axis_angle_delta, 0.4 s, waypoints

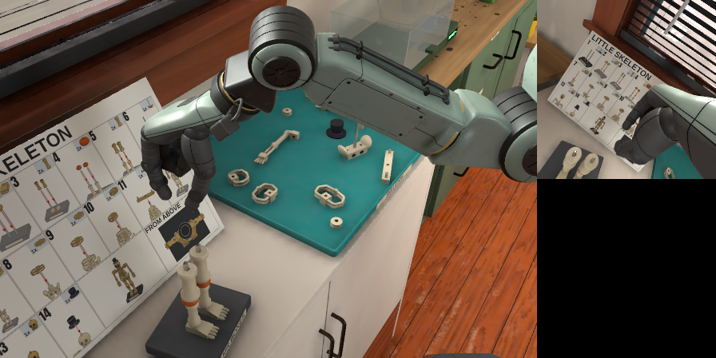R 548 290 217, 3 11 -99, 100 4 3, 11, tips 20 36 149, 21 78 150, 8 52 90, -13 49 79. Camera 165 718 694, 38 -68 -63, -87 -49 0

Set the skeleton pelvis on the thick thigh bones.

position: 4.9 -8.5 1.0; rotation: -0.57 -0.82 0.03 2.8; gripper: 0.0; thumb: 0.1 1.7 -0.5; index: 0.2 -1.8 -0.6; middle: 0.0 0.0 -0.3; ring: 0.0 0.0 -0.2
